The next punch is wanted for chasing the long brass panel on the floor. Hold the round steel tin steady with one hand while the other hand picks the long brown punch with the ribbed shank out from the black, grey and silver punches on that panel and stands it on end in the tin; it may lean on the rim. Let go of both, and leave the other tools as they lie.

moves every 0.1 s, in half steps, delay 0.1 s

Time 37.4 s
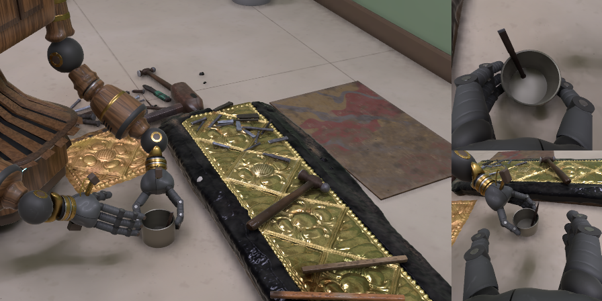C532 R434743565571545555561501421126t500424644i523574646m500574646r477574646e320681562 L455770584510562422401500487086t500557646i523454647m500453647r477455647e388681659

Li500510499m500510499r500509499
Li500511499m500511499r500509499
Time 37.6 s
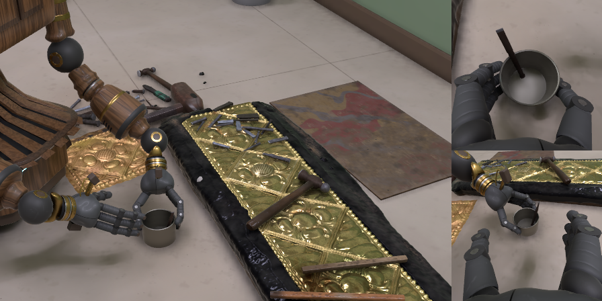C532 R434743565571545555561501421126t500424644i523574646m500574646r477574646e320681562 L455770584510562422401501487083t500555645i523454647m500454647r477456647e388681659

hold
Lt500485500i500509500
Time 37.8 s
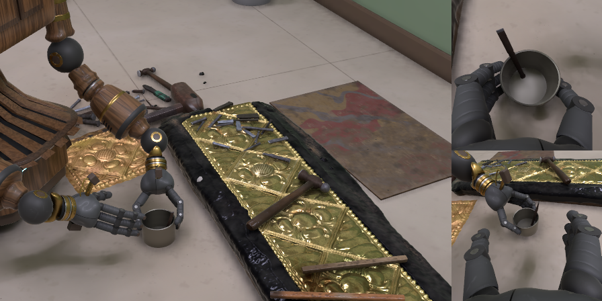C532 R434743565570545555561501421126t500424644i523574646m500574646r477574646e320681562 L455770584510562422401501487083t500556645i523456646m500455647r477457646e388681659

Lm500509500r500507500
L500498500
L500488500
L501476503
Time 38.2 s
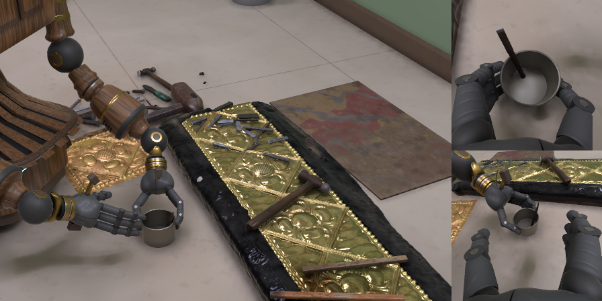C532 R434743565570545555561501421126t500424644i523574646m500574646r477574646e320681562 L455770584510562422401500487083t500555645i523455647m500455647r477457647e387682659

L513474514499498502500
L524478530499494502500
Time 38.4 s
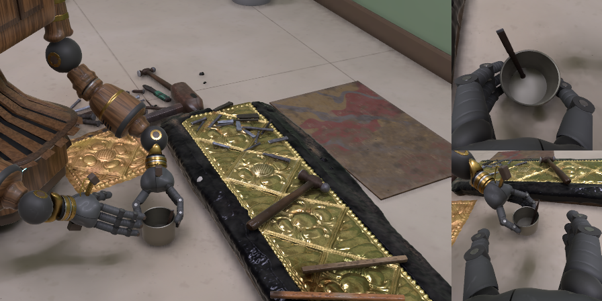C532 R434743565571545555561501421126t500424644i523574646m500574646r477574646e320681562 L455767585511562422401501487083t500555645i523455647m500455647r477457647e386682660

L536472541500492500500
L543464550500490500500
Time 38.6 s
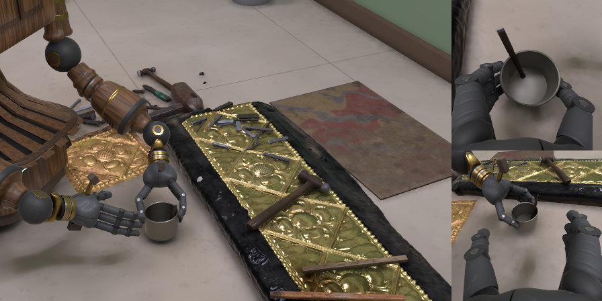C532 R434743565570545555561501421126t500424644i523574646m500574646r477574646e320681562 L458765588512562422401500485083t500555645i523455647m500455647r477457647e385682662

L547452554500490500500
L547444554500488500500
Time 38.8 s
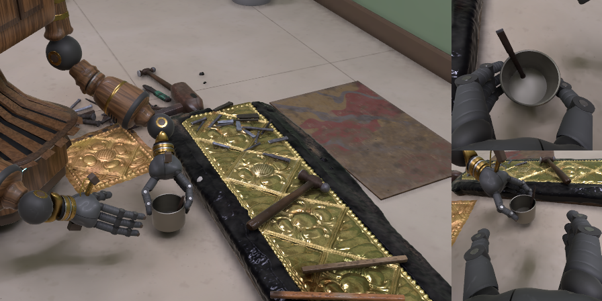C532 R434743565571545555561501421126t500424644i523574646m500574646r477574646e320681562 L462761593515562423402500481083t500555645i523455647m500455647r477457647e385682666

L551444556500488500500
L552454562500488500500
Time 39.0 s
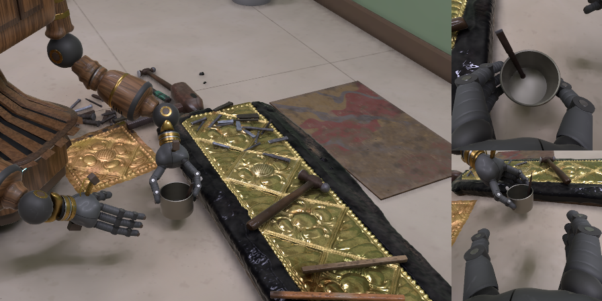C532 R434743565571545555561501421126t500424644i523574646m500574646r477574646e320681562 L469754601519562424403500476083t500555645i523455647m500455647r477457647e385683674

L558472568498486499500
L562490570498486499500
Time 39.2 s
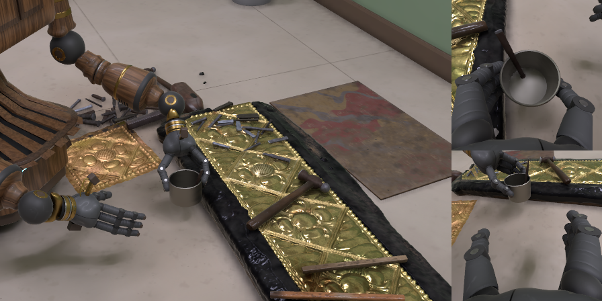C532 R434743565571545555561501421126t500424644i523574646m500574646r477574646e320681562 L475749608522562425404500472083t500555645i523455647m500455647r477457647e387682679

L563498570500486500500
L563498572500486500500
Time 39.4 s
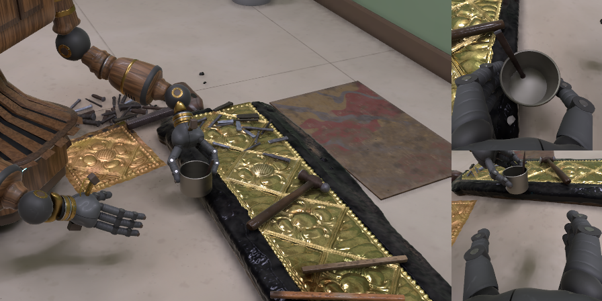C532 R434743565571545555561501421126t500424644i523574646m500574646r477574646e320681562 L481749614525562425405500468083t500555645i523455647m500455647r477457647e390682681

L560498569501486498500
L557500567501486498500
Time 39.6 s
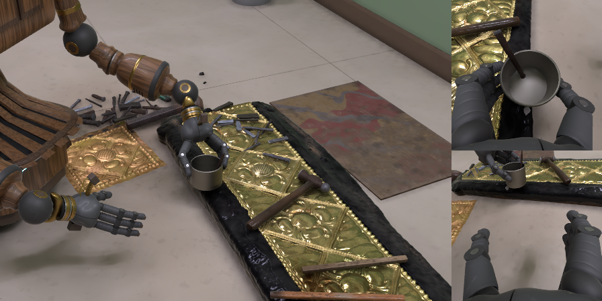C532 R434743565570545555561501421126t500424644i523574646m500574646r477574646e320681562 L489749624530562427408500462083t500555645i523455647m500455647r477457647e396680688

L552498559500486500500
L544500552500488500500
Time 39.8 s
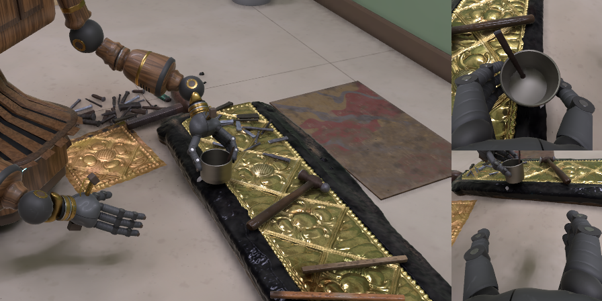C532 R434743565570545555561501421126t500424644i523574646m500574646r477574646e320681562 L494749629533562429409500458083t500555645i523455647m500455647r477457647e398679689

L538504542501492498500
L530510533500494500500
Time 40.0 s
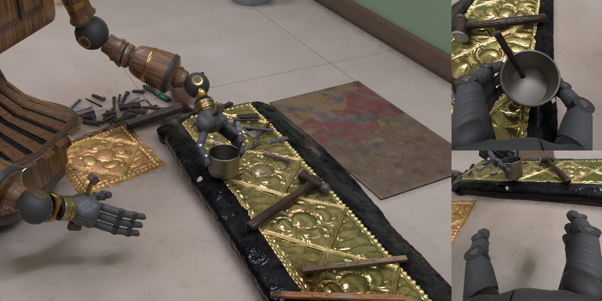C532 R434743565570545555561501421126t500424644i523574646m500574646r477574646e320681562 L500749636537562430412500453083t500555645i523455647m500455647r477457647e403677692

L519514520500496500500
L505520507
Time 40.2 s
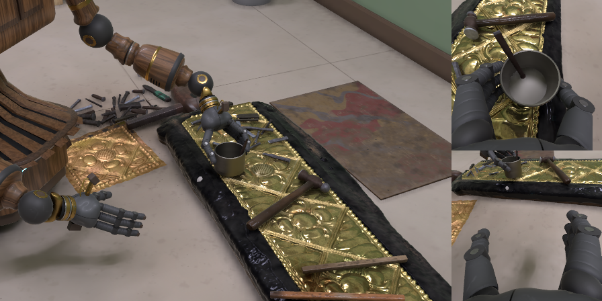C532 R434743565570545555561501421126t500424644i523574646m500574646r477574646e320681562 L503750639538562431412500452083t500555645i523455647m500455647r477457647e404677692

L500514500
hold
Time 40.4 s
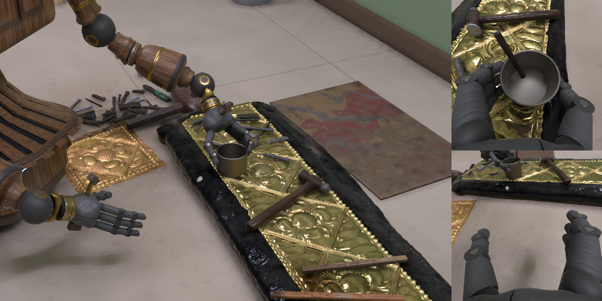C532 R434743565570545555561501421126t500424644i523574646m500574646r477574646e320681562 L503752640538562431413500451083t500555645i523455647m500455647r477457647e406676692

hold
Lt500492501i500504500m500505500r500504500
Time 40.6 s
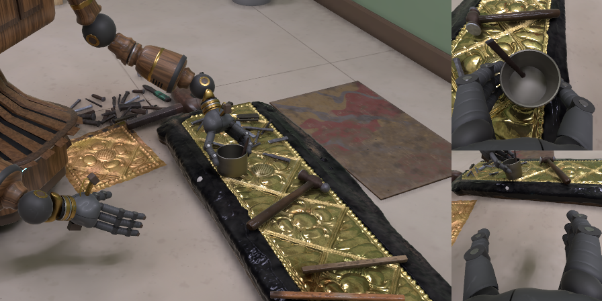C532 R434743565571545555561501421126t500424644i523574646m500574646r477574646e320681562 L503752640538562431413500451083t500555645i523456647m500455647r477457647e406676691

Lt500499500i500501500m500501500r500501500
Lt500501500i500499500m500499500r500499500
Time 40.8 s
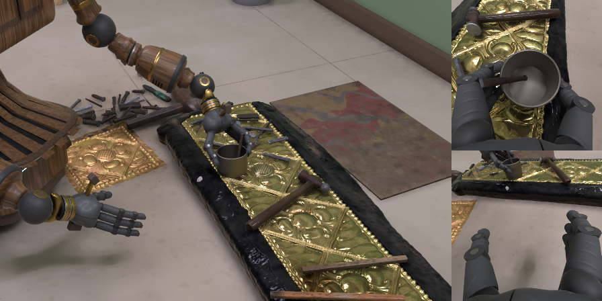C532 R434743565571545555561501421126t500424644i523574646m500574646r477574646e320681562 L503752640538562431413500451083t500555645i523456647m500455647r477457647e406676691

Lt500502500i500497500m500497500r500497500
Lt500503500i500496500m500496500r500496500
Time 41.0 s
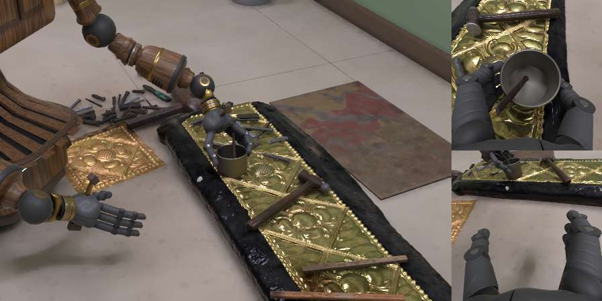C532 R434743565571545555561501421126t500424644i523574646m500574646r477574646e320681562 L503752640538562431413500451086t500557645i523455647m500454647r477456647e406677691

Lt500505500i500491500m500492500r500489500
Lt500510500i500483500m500488500r500486500
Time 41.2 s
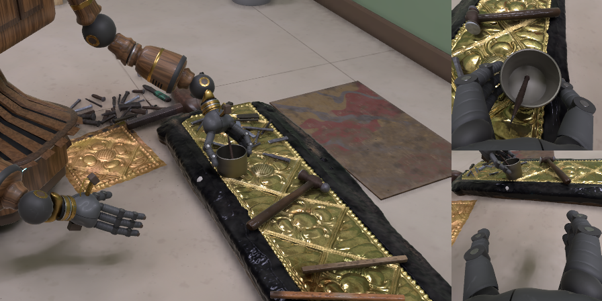C532 R434743565571545555561501421126t500424644i523574646m500574646r477574646e320681562 L503753640538562431413500451089t500558645i523453647m500452647r477454647e406677691

Lt500518499i500477500m500479500r500479500
Lt500512501i500482500m500481500r500481500
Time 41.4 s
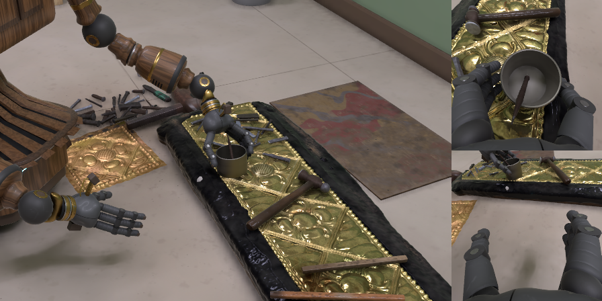C532 R434743565571545555561501421126t500424644i523574646m500574646r477574646e320681562 L503753640538562431413500451099t500562645i523446647m500446647r477446647e406677691

hold
L499498502i500496499m500495499r500494499
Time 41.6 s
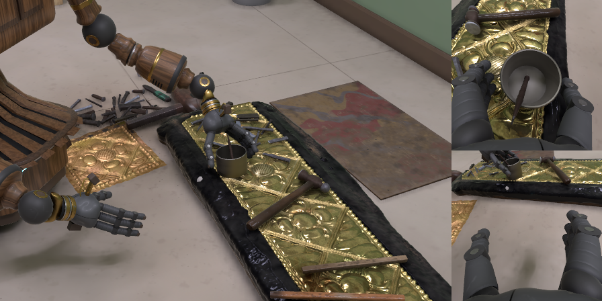C532 R434743565571545555561501421126t500424644i523574646m500574646r477574646e320681562 L503753640538562431413500451124t500573645i523430647m500431647r477432647e406677691

L494488510t500503500
L486472524t500502499m500499500
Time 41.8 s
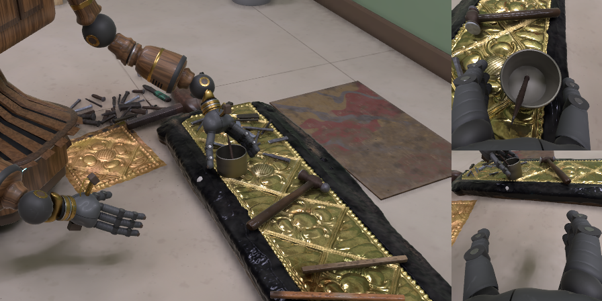C532 R434743565570545555561501421126t500424644i523574646m500574646r477574646e320681562 L503753640538562431413500451126t500574646i523427647m500427647r477427647e406677691

L480452535i500499500r500499500
L476434542
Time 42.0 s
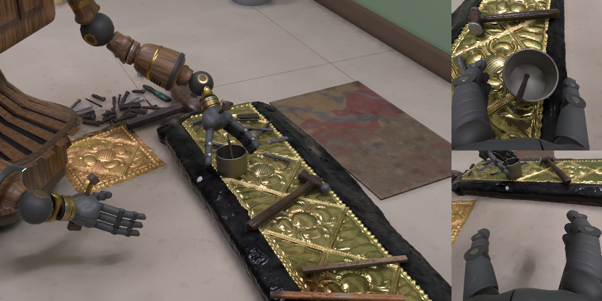C532 R434743565570545555561501421126t500424644i523574646m500574646r477574646e320681562 L502750642538562431413500451126t500576645i523426646m500426646r477427646e403677695

L475422543
L478416543
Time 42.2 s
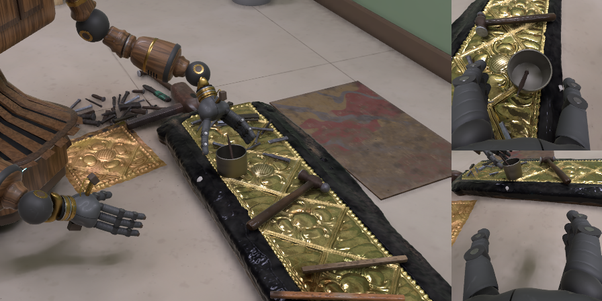C532 R434743565570545555561501421126t500424644i523574646m500574646r477574646e320681562 L499743647538562432413500451126t500576645i523426646m500426647r477426646e399675702

L480420535
L484430528
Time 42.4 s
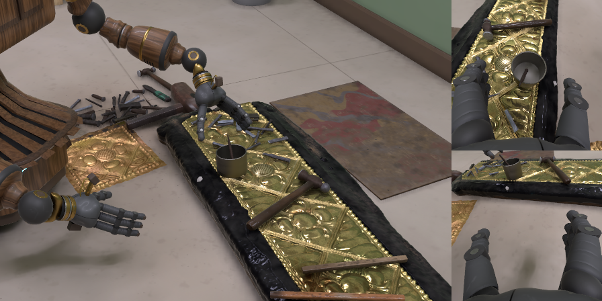C532 R434743565571545555561501421126t500424644i523574646m500574646r477574646e320681562 L497734652538562432413500451126t500576645i523426647m500426647r477426646e395672711

L488444521
L492456514
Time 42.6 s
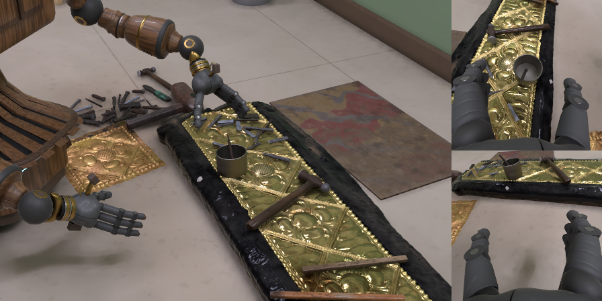C532 R434743565571545555561501421126t500424644i523574646m500574646r477574646e320681562 L495726655538562432413500451126t500576645i523426647m500426647r477426646e393669719

L495474509
L498490503
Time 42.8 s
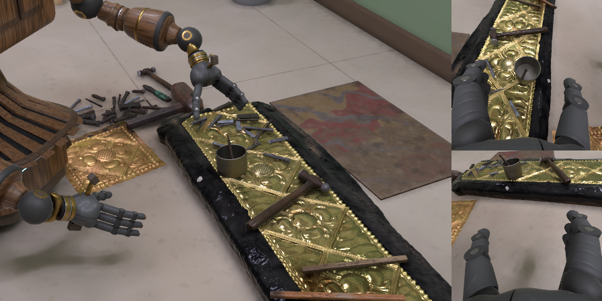C532 R434743565571545555561501421126t500424644i523574646m500574646r477574646e320681562 L494721656538562432413500451126t500576645i523426647m500426647r477426646e392666723

hold
hold
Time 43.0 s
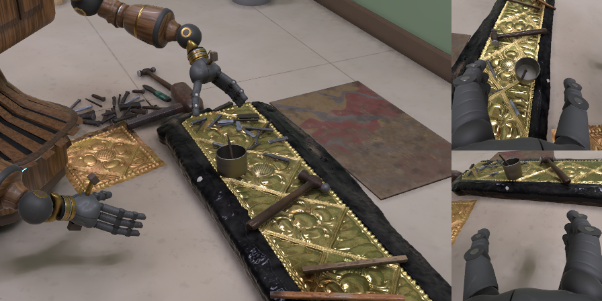C532 R434743565571545555561501421126t500424644i523574646m500574646r477574646e320681562 L494720657538562431413500451126t500576645i523426647m500426647r477426646e392665724

hold
hold
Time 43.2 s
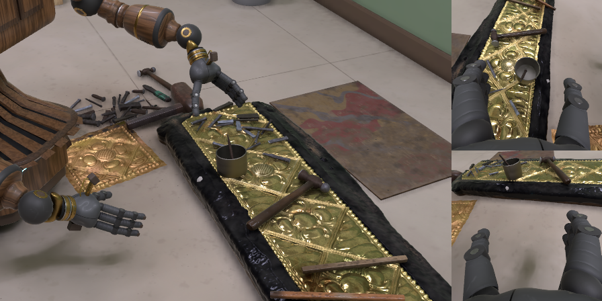C532 R434743565571545555561501421126t500424644i523574646m500574646r477574646e320681562 L494720657538562431413500451126t500576645i523426647m500426647r477426646e392665724

hold
hold
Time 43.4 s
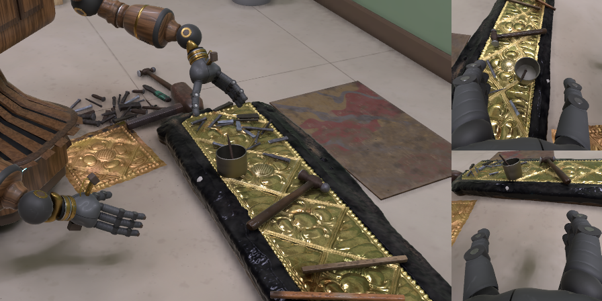C532 R434743565570545555561501421126t500424644i523574646m500574646r477574646e320681562 L494720657538562431413500451126t500576645i523426647m500426647r477426646e392665724

hold
hold
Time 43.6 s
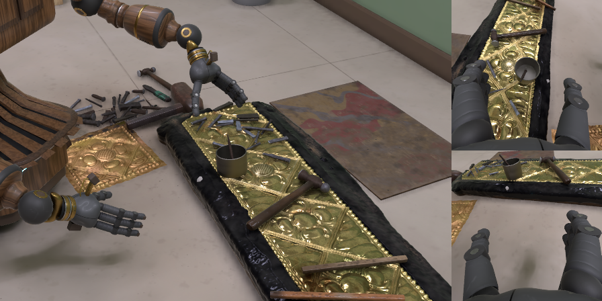C532 R434743565570545555561501421126t500424644i523574646m500574646r477574646e320681562 L494720657538562431413500451126t500576645i523426647m500426647r477426646e392665724

hold
hold
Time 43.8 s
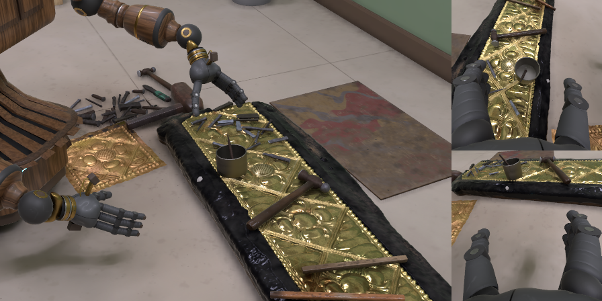C532 R434743565570545555561501421126t500424644i523574646m500574646r477574646e320681562 L494720657538562431413500451126t500576645i523426647m500426647r477426646e392665724

done
